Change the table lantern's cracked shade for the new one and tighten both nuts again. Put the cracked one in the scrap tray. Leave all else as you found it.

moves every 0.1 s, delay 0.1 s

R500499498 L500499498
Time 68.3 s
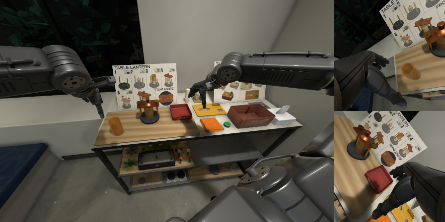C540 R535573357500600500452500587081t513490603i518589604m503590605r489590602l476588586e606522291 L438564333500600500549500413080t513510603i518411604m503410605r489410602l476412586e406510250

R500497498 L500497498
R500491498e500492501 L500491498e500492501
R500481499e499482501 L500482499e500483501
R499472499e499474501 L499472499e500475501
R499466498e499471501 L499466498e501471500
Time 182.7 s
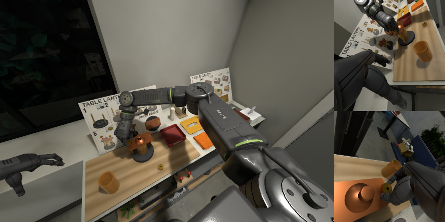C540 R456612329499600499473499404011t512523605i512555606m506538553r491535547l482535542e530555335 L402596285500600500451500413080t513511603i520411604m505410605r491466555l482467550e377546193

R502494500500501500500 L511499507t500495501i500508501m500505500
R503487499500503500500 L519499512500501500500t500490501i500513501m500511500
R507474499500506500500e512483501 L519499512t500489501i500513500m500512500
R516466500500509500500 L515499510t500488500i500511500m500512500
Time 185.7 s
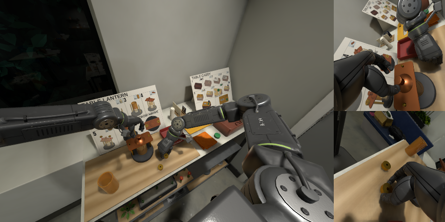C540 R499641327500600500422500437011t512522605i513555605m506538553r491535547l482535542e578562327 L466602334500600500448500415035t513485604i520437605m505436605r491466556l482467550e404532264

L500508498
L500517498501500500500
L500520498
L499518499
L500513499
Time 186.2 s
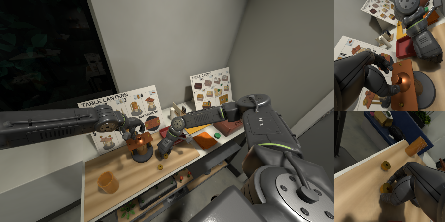C540 R499641327500600500422500437011t512522605i513555605m506538553r491535547l482535542e578562327 L466606334500600500448500415035t513485604i520437605m505436605r491466556l482467550e404534265

L500510499
L500507498
Rt503516495i503484495r500501500
hold
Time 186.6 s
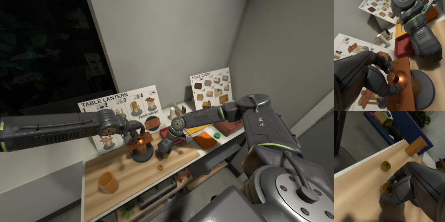C540 R499641327500600500422500437011t512522605i513555605m506538553r491535547l482535542e578562327 L466610334500600500448500415035t513485604i520437605m505436605r491466556l482467550e404537265

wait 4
L500499498
hold
hold
R500500499500502500500t501508498i500492498 Lt500495500i500505500m500505500
R500500499500503500500t500499500i500499500
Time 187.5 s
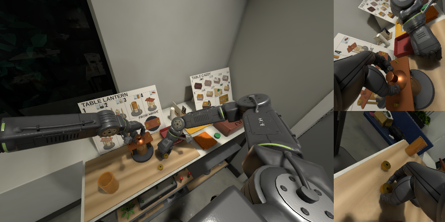C540 R499641327500600500422500437012t513522604i513555606m506538553r491536547l482535542e578562327 L466610334500600500448500415035t513484604i520437605m505436605r491466556l482467550e404537265

Ri500501500 Lt500495500i500505500m500505500
R500498499t500499500i500501500 Lt500496500i500505500m500505500
R500487499500499500500t500498500i500502500 Lt500496500i500505500m500505500
R501472500t500497500i500502500 Lt500496500i500505500m500505500
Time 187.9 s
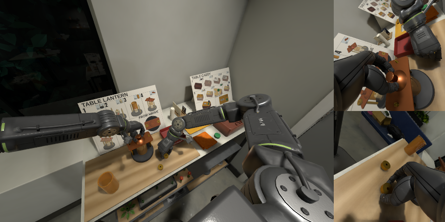C540 R499641327500600500420500439015t512520604i513557606m506538553r491536547l482535542e579562327 L466610334500600500448500415022t513478604i520444606m505443605r491466556l482467550e404537266

R504455504500500500500t500492500i500508500m500499503r500498502l500499503 Lt500496500i500506500m500505500
R509443509500505500500i500509500m500500505r500498503l500499502e520479490 Lt500496500i500506500m500505500
R517440519500517500500m500500505r500499505l501498505e532479481 Lt499496500i500501500m500505500
R525440527500529500500m500500505r500499504l500499502e537481473 Lt499499500i500502499m500501500
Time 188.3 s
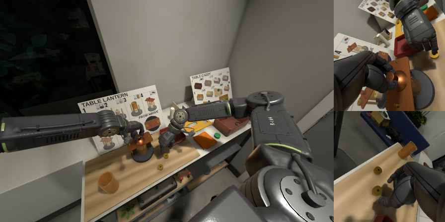C540 R501627329500600500419500441026t512513604i513565606m506537557r491534550l482534545e583558325 L466610334500600500448500415012t513474605i520449606m505449606r491466556l482467550e404537265

R530442533500536500500m500499504r500500502 Lt500496499i500505499m500502499r500500499
R533445536499538500500m500499503r500500502l500500501 Lt501492497i499507498m500504497r500500497l500500498
R531449535499535500500 Li499506498m500504498
R528454532500532500500m500500501r500500502 Lt501491497i499506498m500505498l500500498
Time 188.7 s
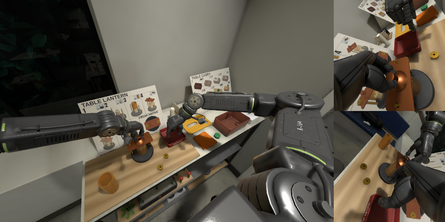C540 R510609340499600500403499476027t512512604i513567606m505536561r492534553l482533547e595553315 L466610334500600500448500415010t513473604i520451606m505449605r492466554l482467549e404537266

R523463525500525499500r500500502l500500501 Lr500500498l501500498
R517472518500519500500l500500501 Lt501491498r500500498
R510483510500511500500l500500501 Lr500500498l501500498
Rl501500501
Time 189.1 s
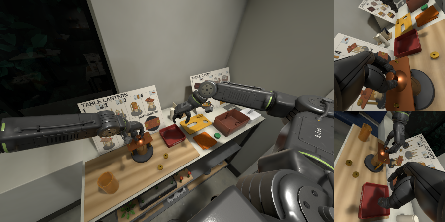C540 R517597348499600500400499503027t512512604i513567606m505537562r492534555l482533548e602552309 L466610334500600500448500415010t513473604i521451606m506450605r492467552l483467547e404537265

Lr500500498l500500498
hold
Rl500500501
Lr500499499l500499499
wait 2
R498499497
Lt502491497r500499499l500499499
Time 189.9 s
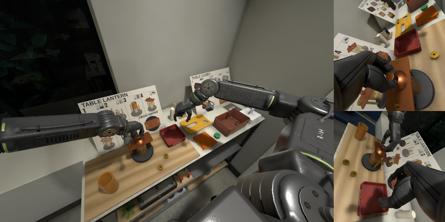C540 R518596349499600500400499506027t512512604i513567606m505537562r492534555l482533550e603552308 L466610334500600500448500415010t513473604i521451606m506449605r492466549l482466544e404537265

R498499497
hold
hold
Li498506498r499499499
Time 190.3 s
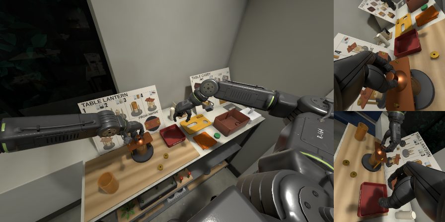C540 R518596349499600500400499506027t512512604i513567606m505537562r492534555l482533550e603552308 L466610334500600500448500415010t513473604i521451606m506450605r492465548l482465543e404537265

Rt500499500i500502500m500500502
Rt500493501i501508501m499502514r500499505l501499502
Rt500485501i503516500m498513531r499503526l502496514
Rt500481499i504518498m498540538r498529544l498512535
Rt501485498i504513498m499549527r497549538l494541537
Rm500534511r499546519l493551521
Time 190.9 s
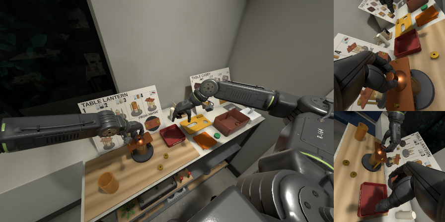C540 R518596349499600500400499506057t512497605i516583606m503551595r491538584l483531568e603552308 L466610334500600500448500415010t513473604i520451606m506450605r491464547l482465543e404537265

Rm500518500r499529502l496541500
Rm500507499r500514498l500519494
Rr500507499l500508496
hold
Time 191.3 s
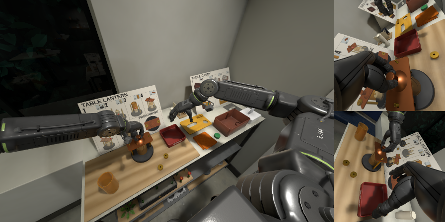C540 R518596349499600500400499506081t513490603i518587605m503588605r489587603l476584588e603552308 L466610334500600500448500415010t513473604i520451606m506450605r491464547l482465543e404537265

Li499507498
hold
Lm499505498
Lt502490497
hold
Lm500505498
Lt502489497
Li498507497
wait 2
Li498508498
Lt502488497m500506498
Lt502488496
R496499498500501499500t499504501i500497500m500497500r500496500l500498501 L499498498
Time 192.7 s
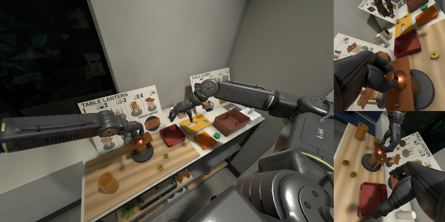C540 R518596349499600500400499506081t513490603i518587605m503589605r489590602l476587586e603552308 L466610334500600500448500415010t513473604i520451606m505450605r491464547l482465543e404537265

R485499494500504499500t500507502i500499500m500499500r500495500l500497502 L499493498
R475498491500507500500t500511503i500497501m500498501l500498501 L499486498
R477498492t500502501i500503499m500499500 L499477497
R485498494t500504501i500502500m500498500 L495471494e496485491
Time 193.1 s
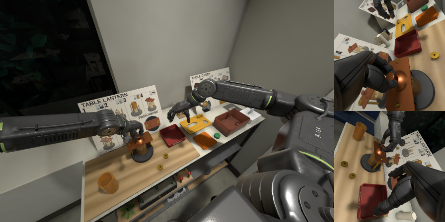C540 R514596348500600499400500509077t513496605i518583606m503588605r489585602l476585587e601552310 L466609334500600500448500415010t513473604i520451606m505450605r491464547l482465543e404536265

Rt500507501i500499500m500497500 L482469486e486483480
Rt500511501i500497501 L468472475e474485468
Ri500497501m500498500 L453481466e464492457
Rt500490498i500502499m500500499 L444489460e460498449
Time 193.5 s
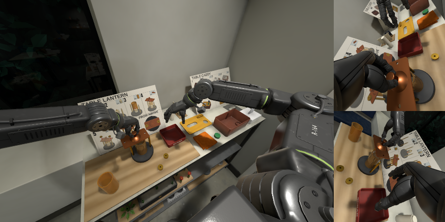C540 R511596347499600499401499512067t513504607i518582606m503585606r489585602l477583588e600551311 L461600331500600501448501415009t514473604i520451606m505451605r491464547l482465543e400531259

L440496457e459505443
Rm500501500 L439498456e462511440
L439499455e466514437
L439499455499500500500e470515433
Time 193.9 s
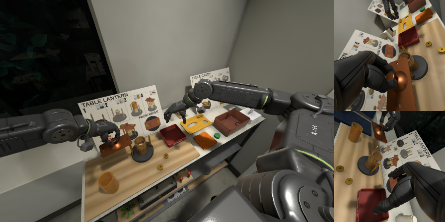C540 R511596347499600499401499512075t513496605i518581607m503585605r489585602l477583588e600551311 L443597318500600501448501415009t514473604i520451606m505451605r491464547l482465543e387531242

L439499455e476518433
R495499497500502500500 L438499455e481521433
R474499492500507499500 L438500455t500488497i499509497m500505498e487522435
R451499485500514499500e469484527 L438499455
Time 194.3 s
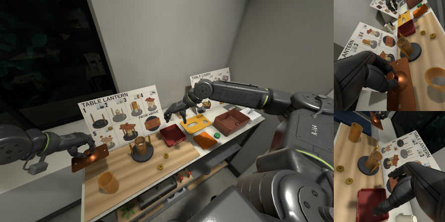C540 R511596347499600499401499513076t513494605i518581607m503585605r489585602l477583588e600551311 L423597305500600501448501415009t514473604i520451606m505451605r491464547l482465543e378537220

R433500480501518500500e454479536 L439500456
R424499477501521500500e441477540 L441499458
R421500476501522501500e429478540 L449499463
R423504477500524501500e422480536 L459499469
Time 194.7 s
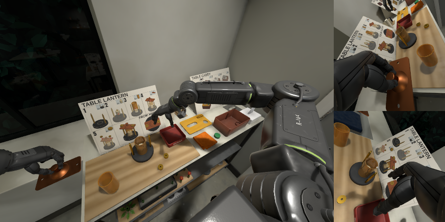C540 R493596342501600499405501530076t513494605i517581607m503585605r489585602l477583588e588546322 L403597291500600501448501415009t513473605i521451606m505450605r491464547l482465543e376544199

R433518479501524502500e423492530 L471499478
R447533483501523502500 L481499485
R466540489501519502500
R483537494500514502500 L497499496
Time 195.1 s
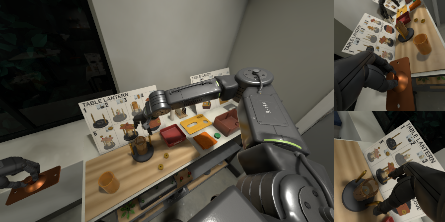C540 R470601336501600499416501554076t513494605i517581607m503585605r489585602l477583588e564542332 L392597283500600501448501415009t513473605i521452606m505450605r491464547l482465543e378548190

R495525497500509501500
hold
hold
hold
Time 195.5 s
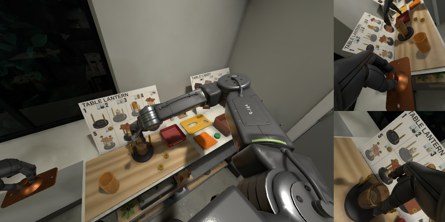C540 R466610334500600499423500564076t513494605i517581607m503585605r489585602l477583588e556547335 L391597282500600500448500415009t513473605i521452606m505450605r491464547l482465543e378549189

hold
R501500500
hold
L502499500
L503499501
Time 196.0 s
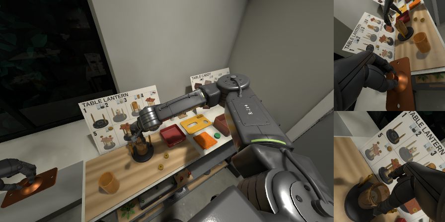C540 R466611335500600499423500564076t513494605i517581607m503585605r489585602l477583588e556547335 L391597282500600500448500415009t513473605i521452606m505450605r491464547l482465543e378549189

Lt502487496
hold
hold
hold
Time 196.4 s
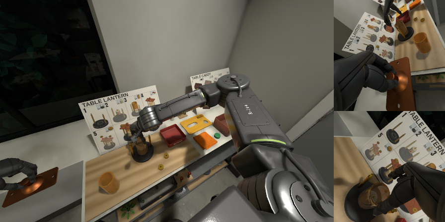C540 R466611335500600499423500564076t513494605i517581607m503585605r489585602l477583588e556547335 L391597282500600500448500415009t513473605i521451606m505450605r491464547l482465543e378548190

R502510499t500503500i500502499m500497500r500497500l500499501
R503521498501500500500i500502499
R503526499i500502499
R503523499i500503498m500499500e496512501
R502518499e497508501
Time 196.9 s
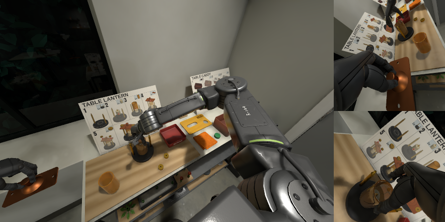C540 R466616334500600500423500564071t513497605i517579607m503582605r489583602l477582589e556551335 L391597282500600500448500415009t513473605i521451606m505450605r491464547l482465543e378548190

R502513499i500505498
R501508499t500504501i500506499m500499500
Rt500499500
Ri500502499
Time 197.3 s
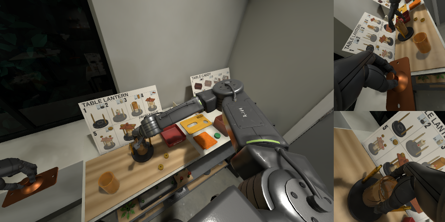C540 R466621334500600500423500564071t513498605i517581607m503582605r489582602l477582589e555553335 L391597282500600500448500415009t513473605i521451606m505450605r491464547l482465543e378548190

Ri500498499
Rt500503500i500501500m500499500
Rt500509501i500499501m500498500
Rt500499500i500499500m500501500
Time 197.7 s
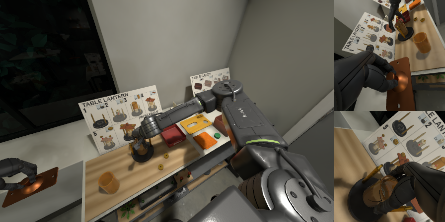C540 R466621334500600500423500564072t513498605i517583606m503581605r489582602l477582589e555553335 L391597282500600500448500415009t513473605i521451606m505450605r491464547l482465543e378548190

R502499500i500500499
R503499501
Ri500502499
hold
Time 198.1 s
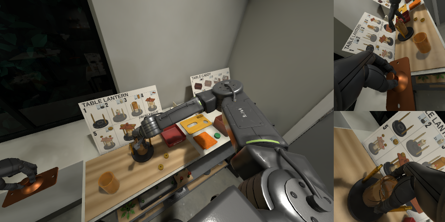C540 R466621335500600500423500564071t513498605i517580607m503582605r489582602l477582589e555553335 L391597282500600500448500415009t513473605i521451606m505450605r491464547l482465543e378548190

hold
hold
Rt500504500i501503498m500494500r500495500l500498501
Rt500510500i501498498m500489500r500490500l500493503
Rt500510500i500497498m500488500r500489500l500491503
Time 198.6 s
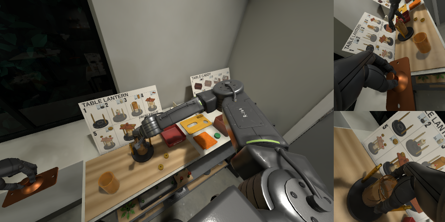C540 R466621335500600500423500564067t513499605i517579607m503579605r489579602l477581589e555553335 L391597282500600500448500415009t513473605i521451606m505450605r491464547l482465543e378548190

Rt500509499i500496498m500495500r500496500l500491502
Rt500502500i500493499r500495500l500495500
Ri500501500m500498500r500497500
Rt500505500i500500501m500496499
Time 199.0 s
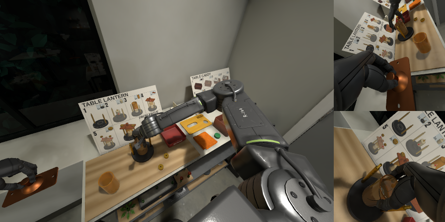C540 R466621335500600500423500564054t513506605i518573605m503572605r489570602l477571592e555553335 L391597282500600500448500415009t513473605i521451606m505450605r491464547l482465543e378548190

Rt500511499i500498500m500496499
R501496499
R502491499t500511499i500495499m500493499r500498500l500498500
R502480499t500511499i500494500m500491499r500497500l500497500
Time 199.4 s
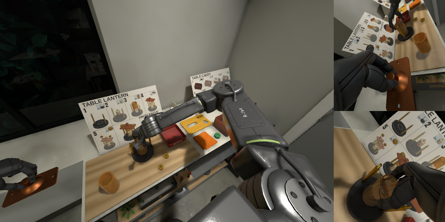C540 R466621335500600500423500564052t513509604i518573605m503572605r489569602l477571591e555553335 L391597282500600500448500415009t513473605i521451606m505450605r491464547l482465543e378548190

R502468499m500490499r500497500l500497500
R501454499e506474497
R501440500t499512499m501492499e508466495
R509435504500497500500e517464491
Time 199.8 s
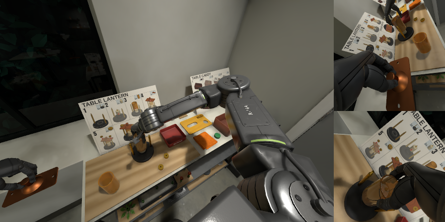C540 R467610335500600500423500564051t513508604i518572605m503571605r489566602l477567591e557548335 L391597282500600500448500415009t513473605i521451606m505450605r491464547l482465543e378548189

R523438512500494500500
R540452523500490500500
R554471533500486500500
R564488539500483500500
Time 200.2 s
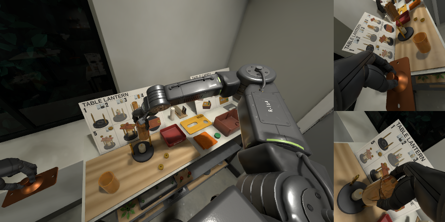C540 R474592339500600501419500559051t513508604i518572605m504571605r489566602l477567591e567539331 L391597282500600500448500415009t513473605i521451606m505450605r491464547l482465543e378548190

R568498542500481500500
R567508541500479500500
R564519539500477500500
R555534533500477500500
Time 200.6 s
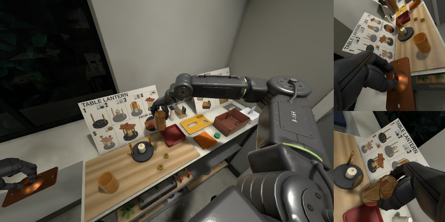C540 R495591352500600500408500540051t513508604i518572605m504571605r489566602l477567591e586544322 L391597282500600500448500415009t513473605i521451606m505450605r491464547l482465543e377548190

R543547526501478500500e512516492
R529552517501482500500
R516549509501486500500
R508536504501491499500
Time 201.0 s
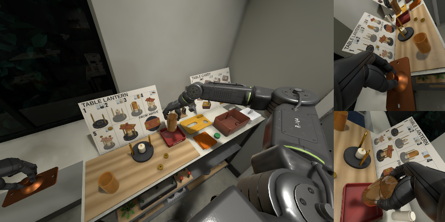C540 R508606361499600500402499517051t513508604i518572605m504571605r489566602l477567591e593551318 L391597282500600500448500415009t513473605i521451606m505450605r491464547l482465543e377548190

R503520500
hold
Rt501513499
hold
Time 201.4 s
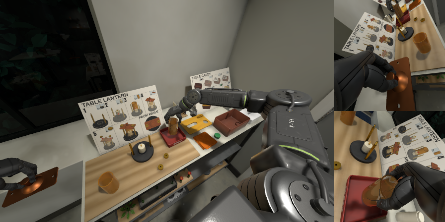C540 R509613362500600500401500511051t513508604i518572605m504571605r489566602l477567591e592553319 L391597282500600500448500415009t513473605i521451606m505450605r491464547l482465543e378548190

hold
hold
Lt503487496m500504498
R500499499
hold
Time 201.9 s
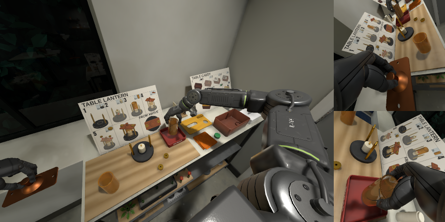C540 R509613362500600500401500512051t513508604i518572605m504571605r489566602l477567591e592553319 L391597282500600500448500415009t514473605i521451606m505450605r491464547l482465543e378548190

hold
R500511498500499501500
R499522497
R499527496
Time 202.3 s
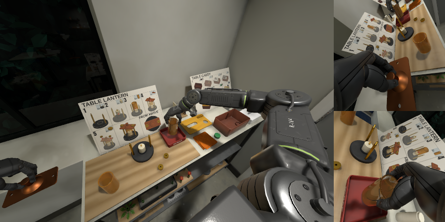C540 R509614362500600500401500511051t513508604i518572605m504571605r489566602l477567591e592553319 L391597282500600500448500415009t514473605i521451606m506451605r491464547l482465543e378548190

R500525497
R500519498500500500500
R501513499
R501507499
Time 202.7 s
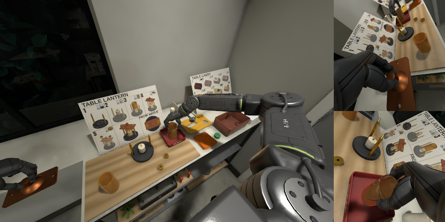C540 R509622361499600500401499511051t513508604i518572605m504571605r489566602l477567591e590556320 L391597282500600500448500415009t514473605i521451606m506451605r491464547l482465543e378548190

R501503499
hold
hold
R500500499500499500500t500510499i499497500m500494499
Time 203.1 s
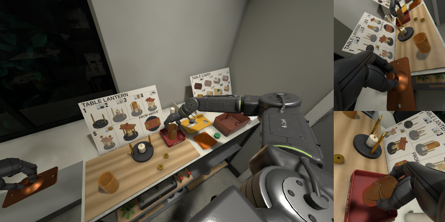C540 R509624361500600500401500511051t513508604i518572605m504571605r489566602l477567591e590556321 L391597282500600500448500415009t514473605i521451606m506451605r491464547l482465543e378548190

R500500499500498500500t500503500i500499500m500498500 Lt501487495i497509496
Rt500499500i500501500m500501500r500501500l500501500
R501497499t500499500r500502500l500502500
R501484499t500499500i500502500m500502500r500503500l500503500
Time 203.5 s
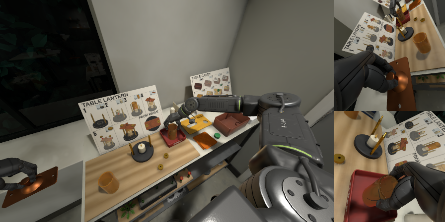C540 R509624361500600500400500509054t514506604i518573605m503572605r489566602l477568591e590557321 L391597282500600500448500415009t514473604i520451606m505450605r491464547l482465543e377548190

R500468498t500498500i500503500m500503500r500503500l500503500
R494451492t500494500i500506500m500506500r500507500l500506500 Li499508497
R485443483500499500500t499489500i500511500m500510500r500515500l500513497e501481498
R469453468500498500500t499490500m500509500r500514500l500512496
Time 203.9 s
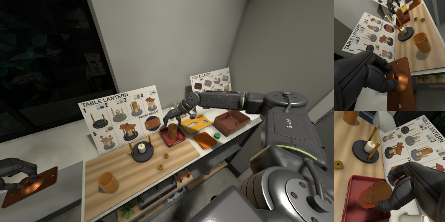C540 R508614360499600500400499509063t514502605i518578606m503577605r489573603l476575591e591555320 L391597282500600500448500415009t514473604i520451606m505450605r491464547l482465543e377548190

R456469455500496500500i500504500m500506500r500510499
R447485446
R444494442500496500500r500501500
R442497441499496500500
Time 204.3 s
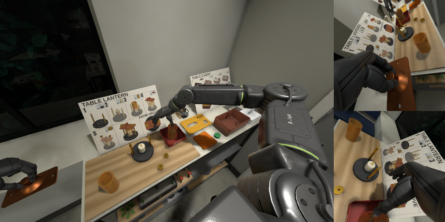C540 R494604346500600500400500506079t513493604i518585606m503585605r489585602l477583588e588549322 L391597282500600500448500415009t514473604i520451606m505450605r491464547l482465543e378548190

R442499440499496501500e450487524 Lt500488496i498509497
R442499439499496501500e444486523
R442499439e438487521
R442499439500497501500e432490518
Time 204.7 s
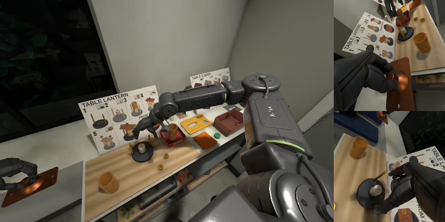C540 R475604327500600500400500502079t513493604i518585606m503585605r489585602l477583588e573545330 L391597282500600500448500415009t513473604i520451606m506450605r491464547l482465543e378548190

R442499440500497501500e428493514
R442500439500496501500e424496509
R443501440500496501500e422500503
R446508444500496501500e424507498
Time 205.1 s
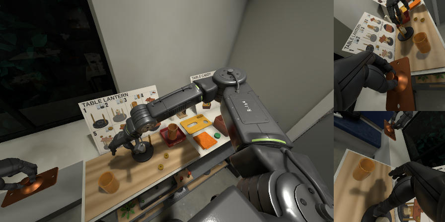C540 R456604308501600500400501498079t513493604i518585606m503585605r489585602l477583588e551542335 L391597282500600500448500415009t513473604i520451606m506450605r491464547l482465543e378548190

R452517450500497501500e431514494
R467527465499497501500e450521494
R482531479
R493524491
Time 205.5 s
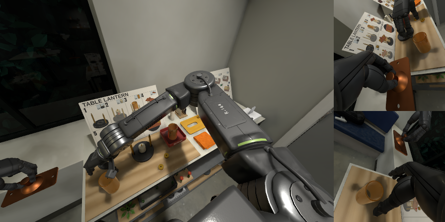C540 R441609293501600500400501494079t513493604i518585606m503585605r489585602l477583588e528545334 L391597282500600500448500415009t513473604i520451606m506450605r491464547l482465543e378548190

R499514497
hold
hold
hold
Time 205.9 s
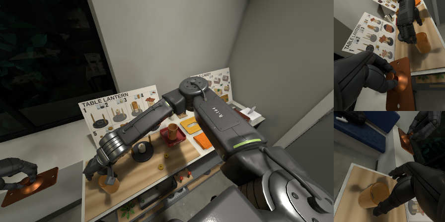C540 R440614292500600500400500494079t513493604i518585606m503585605r489585602l477583588e524550333 L391597282500600500448500415009t513473604i520451606m506450605r491464547l482465543e378548190

hold
hold
hold
R503500501
hold
